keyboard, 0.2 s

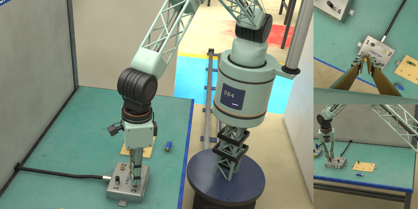R -30 807 845, 0 100 0, -20 0 98, 12. Base. Camera 1771, 3 53 85, 100 -5 0

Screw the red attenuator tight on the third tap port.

> e17 x12
